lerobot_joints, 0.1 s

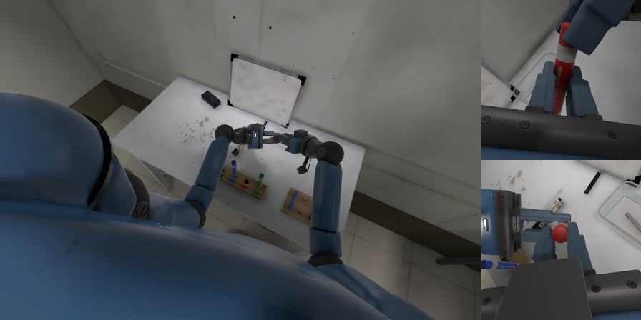R joints -17 10 106 31 -71 -20, 569 50 981, 47 66 -59, 69 -69 -21, 19. L joints 6 5 93 65 -68 81, 585 80 939, 52 -79 -33, -82 -36 -44, 19. Torso joints 695. Base. Camera 91 26 1603, 45 19 -87, 40 -92 0
{"right_j1.pos": -17.2, "right_j2.pos": 10.1, "right_j3.pos": 105.7, "right_j4.pos": 31.1, "right_j5.pos": -71.4, "right_j6.pos": -19.8, "right_grip.pos": 20, "left_j1.pos": 5.9, "left_j2.pos": 5.5, "left_j3.pos": 93.3, "left_j4.pos": 64.8, "left_j5.pos": -67.6, "left_j6.pos": 80.8, "left_grip.pos": 20, "t1.pos": 695.4, "forward.pos": 0.0, "left.pos": 0.0, "turn_left.pos": 0.0}

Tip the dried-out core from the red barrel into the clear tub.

{"right_j1.pos": -17.1, "right_j2.pos": 10.1, "right_j3.pos": 105.8, "right_j4.pos": 31.1, "right_j5.pos": -71.5, "right_j6.pos": -19.8, "right_grip.pos": 0, "left_j1.pos": 5.9, "left_j2.pos": 5.5, "left_j3.pos": 93.2, "left_j4.pos": 64.8, "left_j5.pos": -67.6, "left_j6.pos": 80.6, "left_grip.pos": 0, "t1.pos": 695.4, "forward.pos": 0.0, "left.pos": 0.0, "turn_left.pos": 0.0}
